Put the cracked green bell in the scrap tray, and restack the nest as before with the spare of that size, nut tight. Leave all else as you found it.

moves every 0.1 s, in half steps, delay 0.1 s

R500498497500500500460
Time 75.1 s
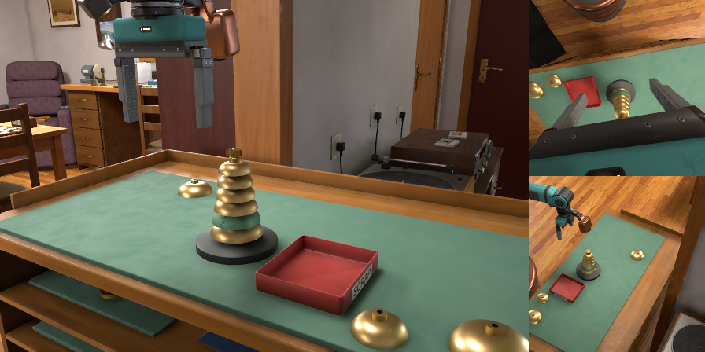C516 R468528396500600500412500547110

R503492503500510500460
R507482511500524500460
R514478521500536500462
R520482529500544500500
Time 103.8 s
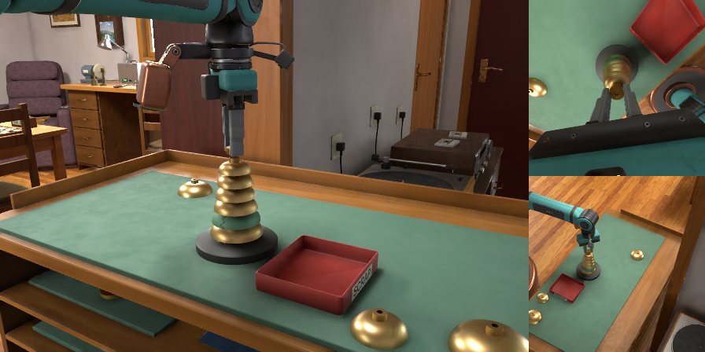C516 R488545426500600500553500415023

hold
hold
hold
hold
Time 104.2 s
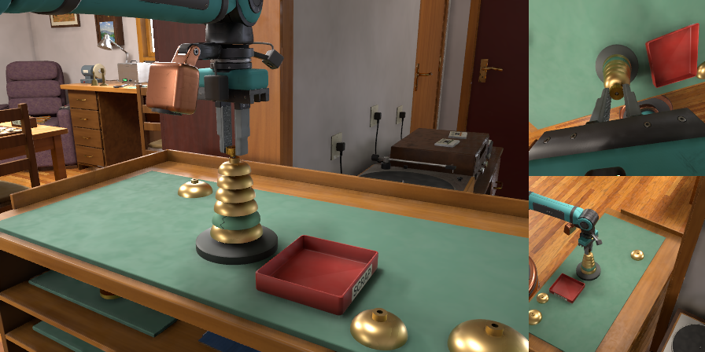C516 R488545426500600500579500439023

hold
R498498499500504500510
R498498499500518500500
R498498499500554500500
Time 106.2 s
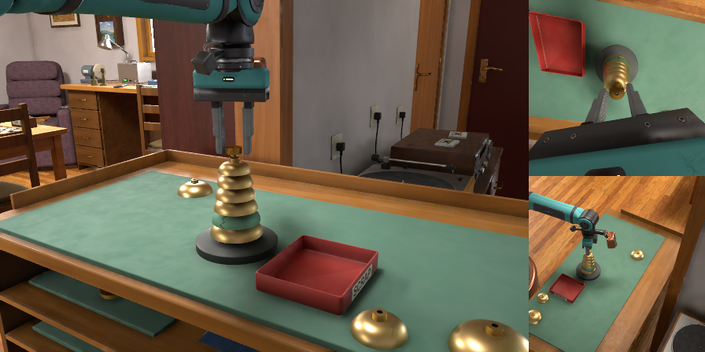C516 R488545426500600500406500535033

R500498497500644500500
R500498497500644500500
R500498497500644500500
R498496499500644500500
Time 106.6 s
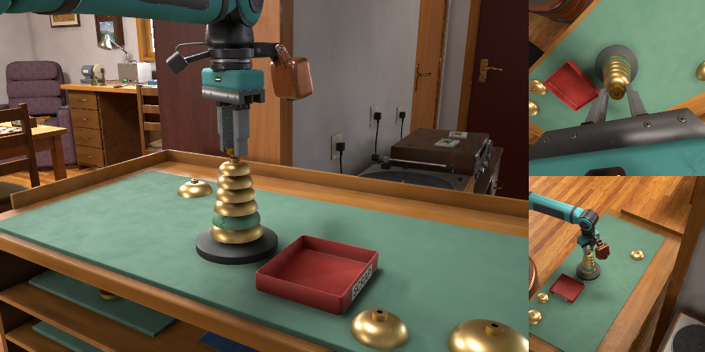C516 R488545426500600500459500591033

R498496499500644500500
R500496500500644500500
R501498498498644499500
R500498497497644500500
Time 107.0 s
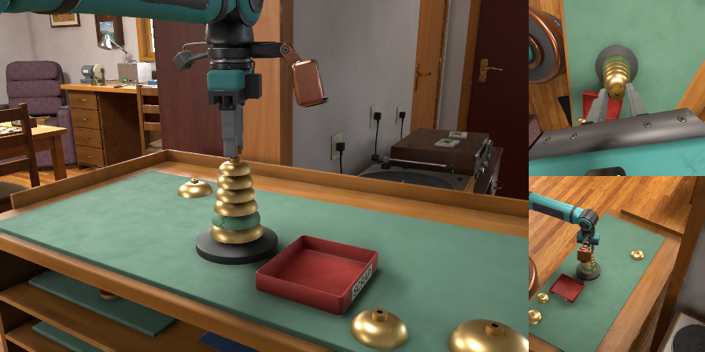C516 R488545426500600501536499593033

R498498499499636502500
R498498499500600500500
R498498499500558500500
hold
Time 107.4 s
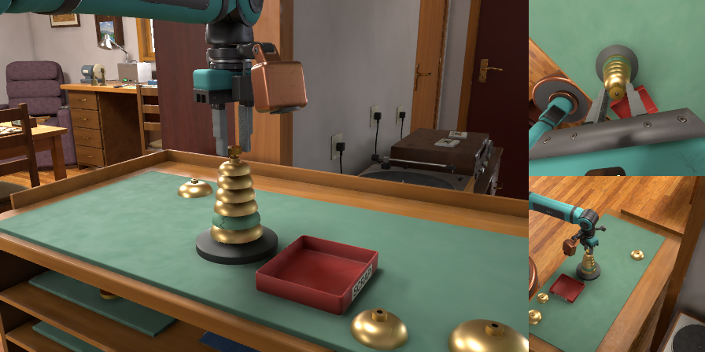C516 R488545426500600500584500555033

hold
hold
hold
R500498497500494500467
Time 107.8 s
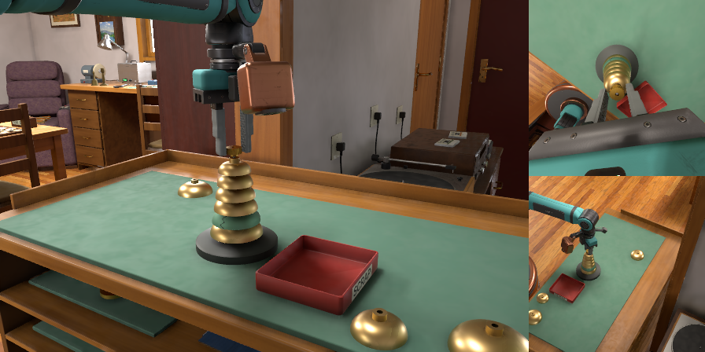C516 R488545426500600500589500545033

R500498497500482500500
R500496497500444500500
R500496497500404500500
R500496497500374500500
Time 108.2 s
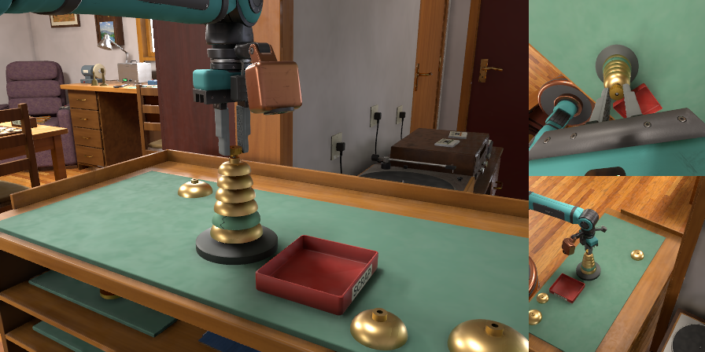C516 R488545426500600500576500565023

R500496497500360500500
R500496497500356500500
R500496497500354500500
R501496498500352500500
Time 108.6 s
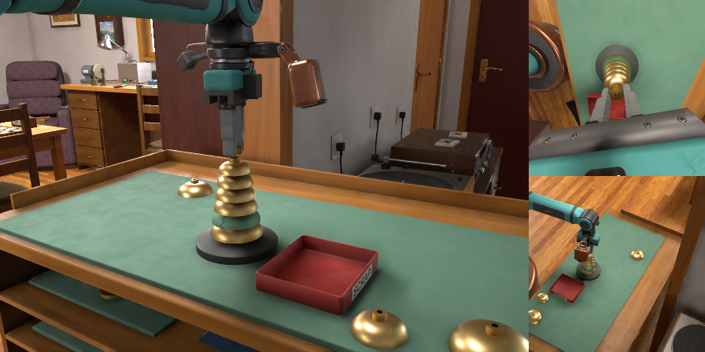C516 R488545426500600500509500600023

R501496498500352500500
R501496498500352500500
R501496498502352501500
R501496498502352501500
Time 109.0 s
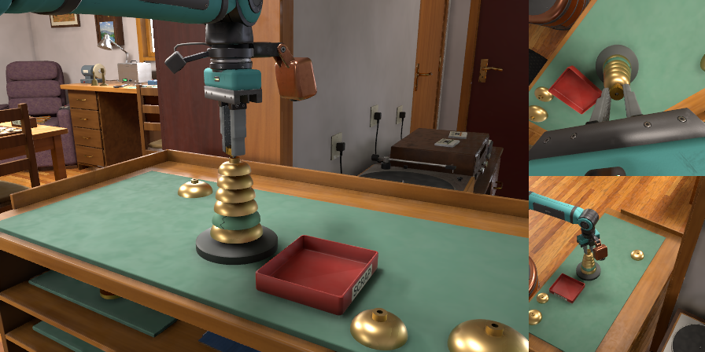C516 R488545426500600500434500575023

R500496500502352501500
R500496500502352501500
R500496500502352501500
R500496500502352501500
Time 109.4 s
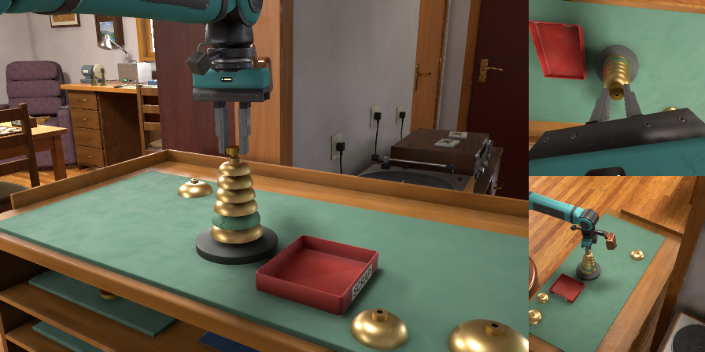C516 R488545426500600500400500505023

R500496500502352501500
R500496500502352501500
R498496499502352501500
R498496499500352500500
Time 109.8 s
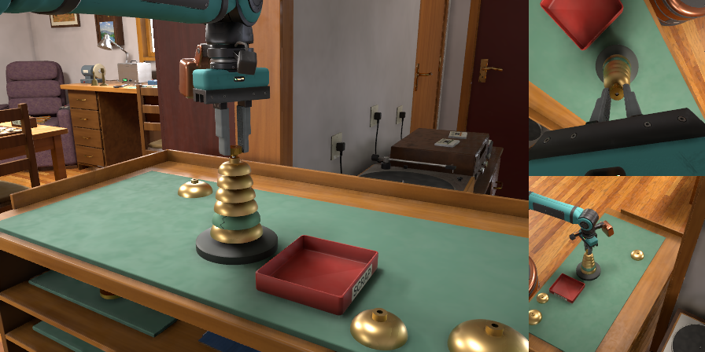C516 R488545426500600500428500431023

R498496499500352500500
R498496499500352500500
R498496499500352500500
R498496499500352500500
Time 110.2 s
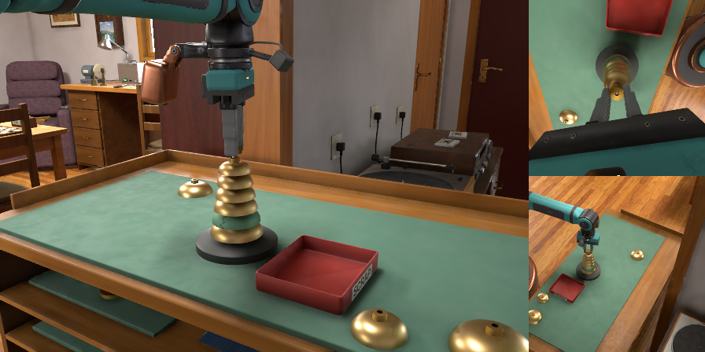C516 R488545426500600500500500400023

R498496499500360500500
R500494497500398500500
R500490497
hold
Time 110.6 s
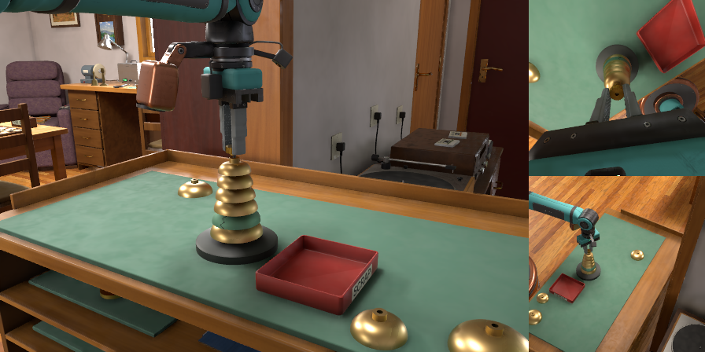C516 R488544426500600501558501418023

R498492499500492500500
hold
R498496499500498500500
hold
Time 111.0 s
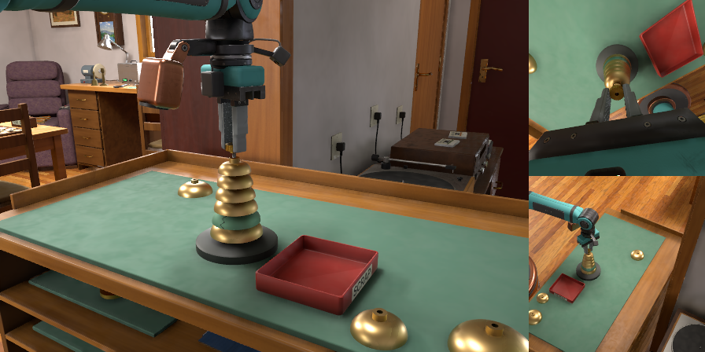C516 R488544426500600500561500420023

R500498497
R500496497
R500482497
R498468496500502500500
R490464481500510500500
R480470461500520500500
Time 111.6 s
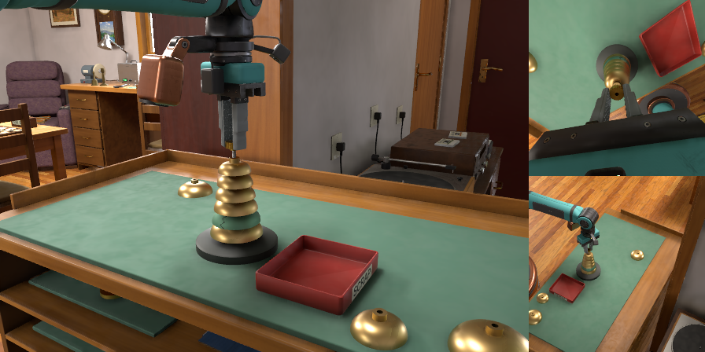C516 R488541426500600500560500420023

R468500438500534500500
R459530423500544500500
R457560419500550500500
R459576423500552500500
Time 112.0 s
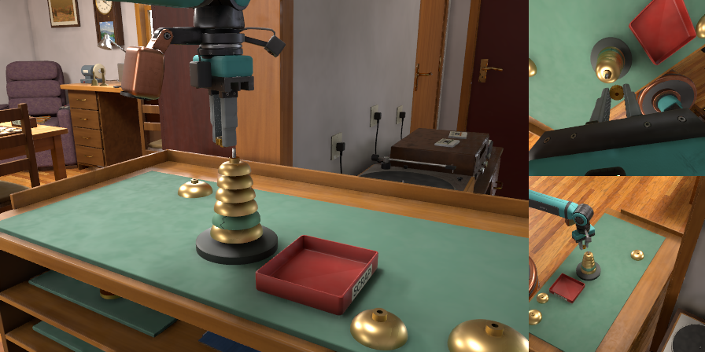C516 R483542417500600500545500411023

R463584429500554500500
R466588434499554502500
R468594441499554502500
R472598446500554500500
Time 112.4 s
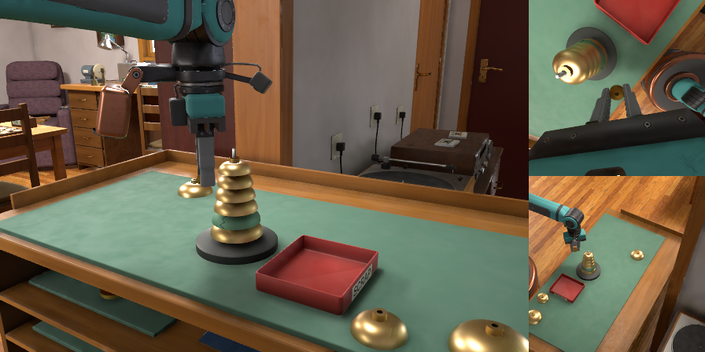C516 R477556406500600500517500401023

R475606454500554500500
R479610460500552500500
R486606470500546500500
R491594480500538500500
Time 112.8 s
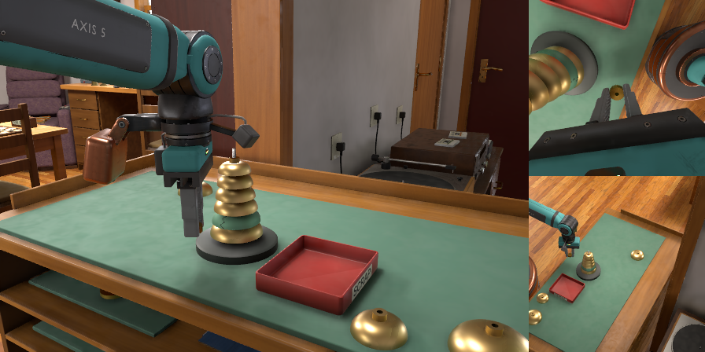C516 R474573399500600500488500401023

R494570488502526501500
R497548495
R498526496
hold
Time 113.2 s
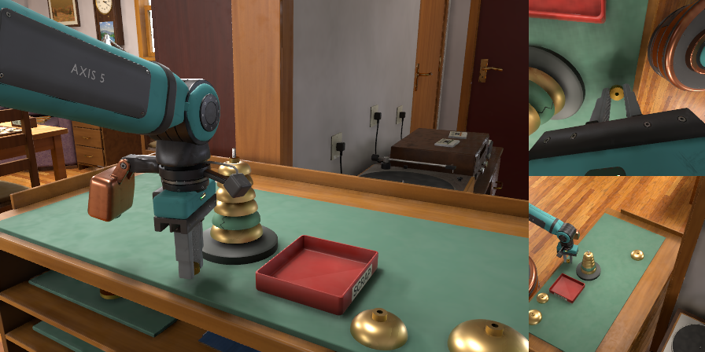C516 R473583397500600500474500403023

hold
hold
R498498499500500500515
hold
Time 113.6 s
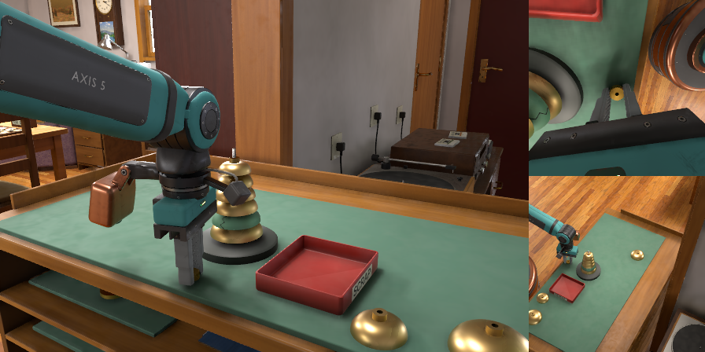C516 R473585397500600500474500404027

hold
hold
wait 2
R500486500500500500494
R500470500
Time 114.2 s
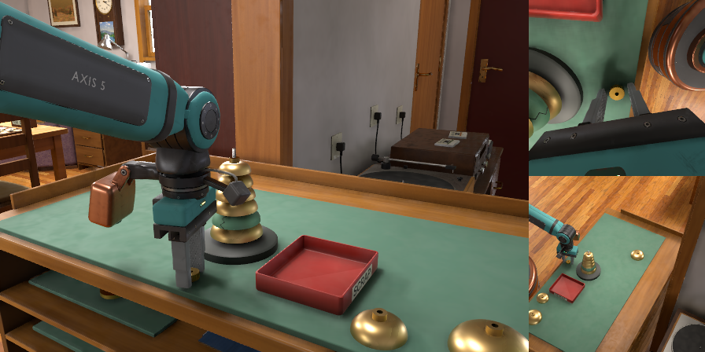C516 R473585397499600500474500404036

R502438501
R503410503
R508386512
R511374522
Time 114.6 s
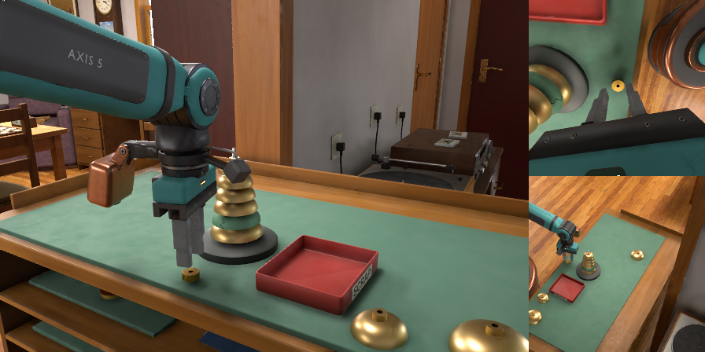C516 R473576398499600500474500404032

R518372535
R523374545
R530380558
R537388569
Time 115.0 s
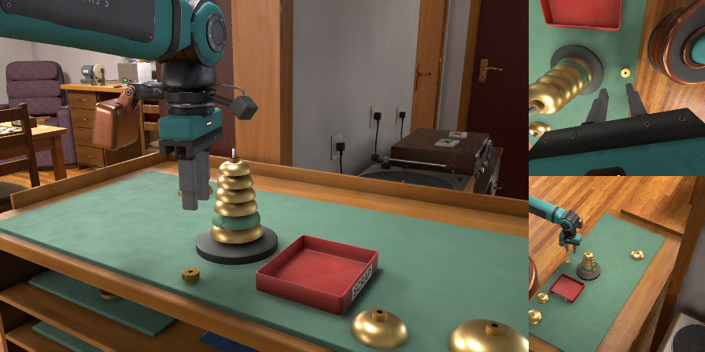C516 R476553405499600500474500404032

R544402582
R549418589
R547442587
R543468581
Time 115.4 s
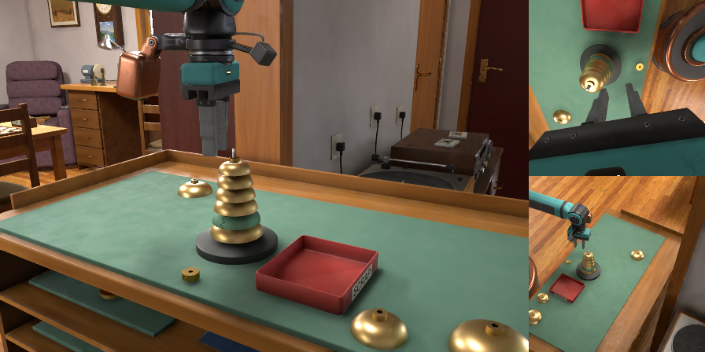C516 R484540418499600500474500404032

R532492559
R519506536
R510510516
hold
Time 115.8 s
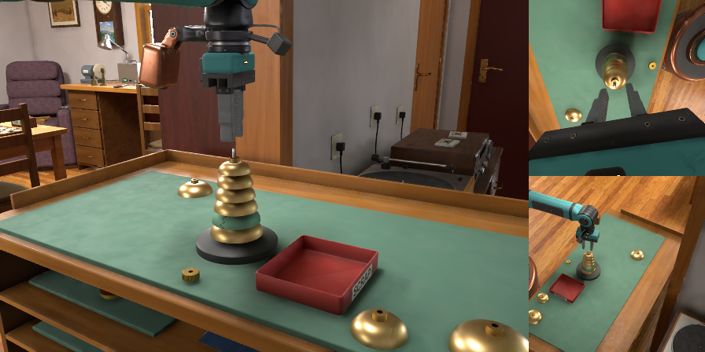C516 R488539426499600500473500404032

hold
hold
hold
hold
R498516499
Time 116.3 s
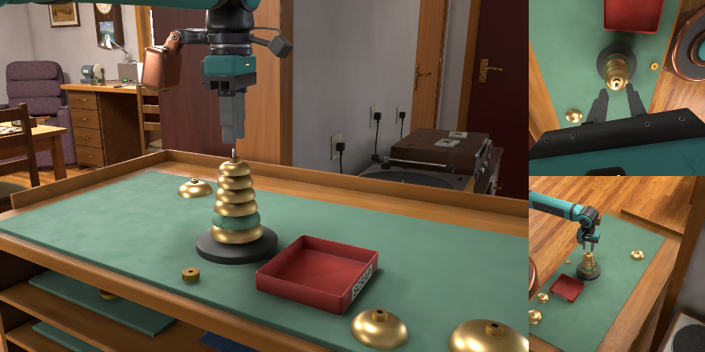C516 R488540426499600500473500404032

R498534499
R498546499
R498544499
R498530499
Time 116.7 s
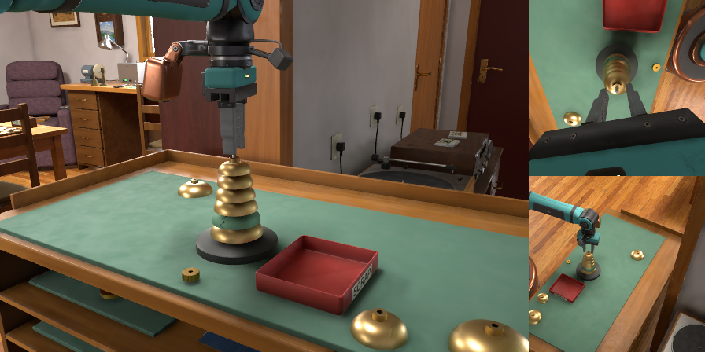C516 R488546426499600500473500404032

hold
hold
hold
hold
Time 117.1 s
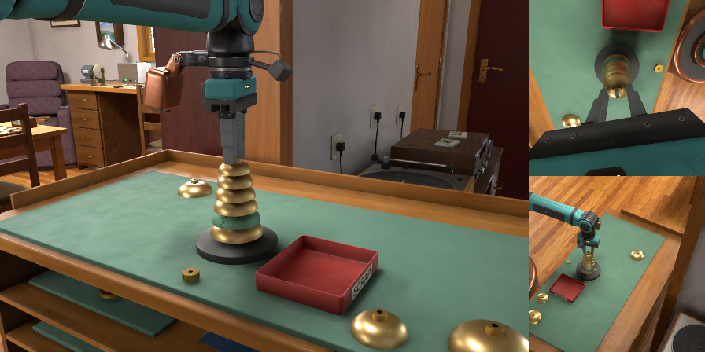C516 R488548426499600500473500404032

R500498497500500500468
hold
hold
hold
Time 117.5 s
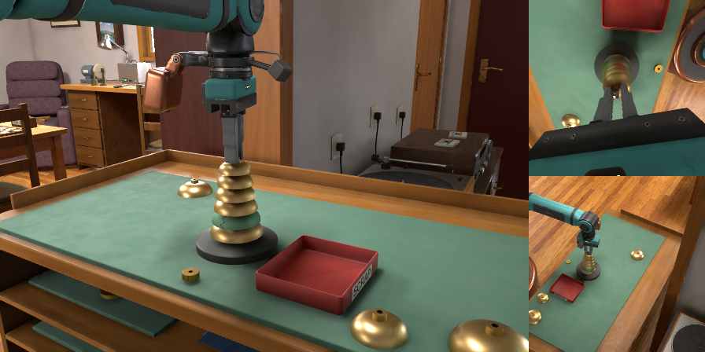C516 R488548426499600500473500404015

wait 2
R498464499
R497434497
R485416490
R468422476
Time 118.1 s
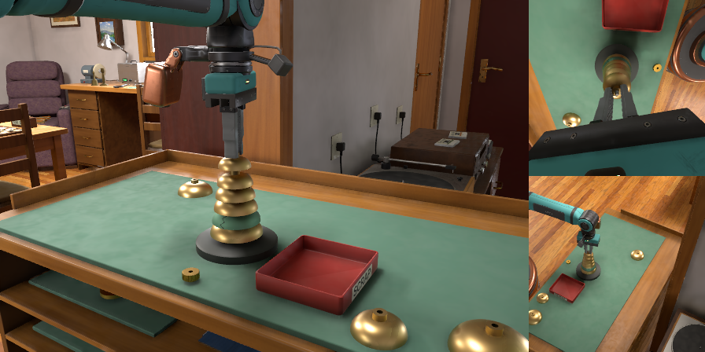C516 R488543426499600500474500404015

R442450461
R421484449
R412528444
R416562445
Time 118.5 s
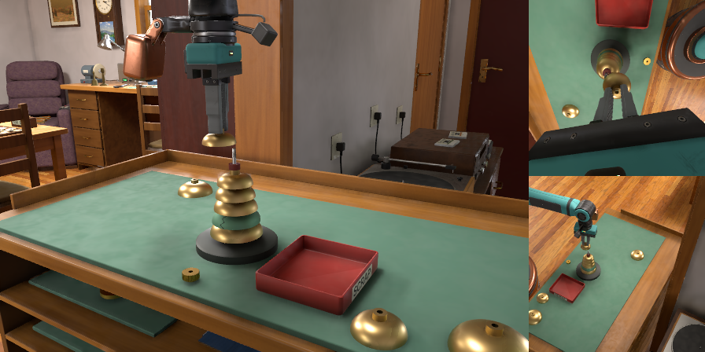C516 R481536421500600500473500404015

R425592452
R439608461
R451620468
R463626475
